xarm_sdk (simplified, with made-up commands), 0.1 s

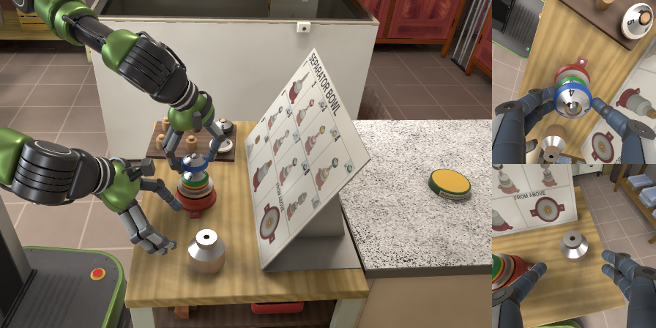R 506 -217 94, 68 0 -73, 1 -100 0, 81, tips 0 -50 145, 12 49 146, -12 49 146. L 525 -41 106, 3 1 -100, 89 45 3, 52, tips 0 34 145, 12 -34 147, -12 -35 146. Base. Camera 647 -744 651, -2 79 -61, 100 5 4
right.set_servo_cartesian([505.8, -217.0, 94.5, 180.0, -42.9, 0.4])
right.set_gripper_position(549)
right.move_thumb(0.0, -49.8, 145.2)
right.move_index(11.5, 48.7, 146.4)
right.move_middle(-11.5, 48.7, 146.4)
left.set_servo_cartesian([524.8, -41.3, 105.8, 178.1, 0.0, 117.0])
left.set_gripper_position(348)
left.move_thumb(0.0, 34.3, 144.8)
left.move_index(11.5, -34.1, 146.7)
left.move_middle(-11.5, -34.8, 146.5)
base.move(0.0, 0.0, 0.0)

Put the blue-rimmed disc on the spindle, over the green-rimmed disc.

right.set_servo_cartesian([505.9, -217.2, 94.3, 179.9, -42.9, 0.4])
right.set_gripper_position(547)
right.move_thumb(0.0, -49.6, 145.4)
right.move_index(11.5, 48.8, 146.3)
right.move_middle(-11.5, 48.8, 146.3)
left.set_servo_cartesian([525.0, -41.4, 85.8, 178.0, 0.1, 117.0])
left.set_gripper_position(251)
left.move_thumb(0.0, 22.1, 142.5)
left.move_index(11.5, -22.4, 144.7)
left.move_middle(-11.5, -22.9, 144.5)
base.move(-0.1, -0.1, 0.0)
